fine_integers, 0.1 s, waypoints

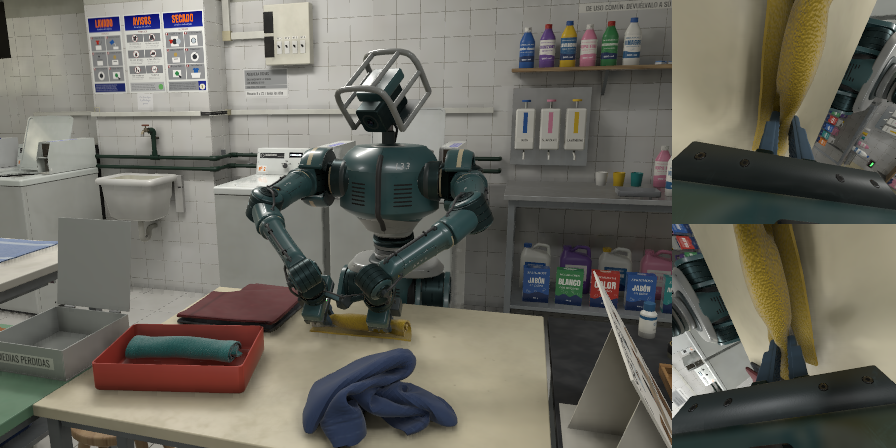R 424 -62 853, -68 2 -73, 73 -1 -68, 11. L 422 88 853, -69 -1 -73, -73 0 69, 14. Base. Camera 1731 385 1397, -93 -30 -22, -30 95 -2
42410,-6244,85312,-17909,-17646,6836,1109,42245,8773,85318,17740,-17739,-6981,1365,0,0,0

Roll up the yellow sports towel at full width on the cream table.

42434,-6294,85257,-17949,-17651,6857,650,42291,8855,85092,17858,-17796,-6994,814,25,-61,0
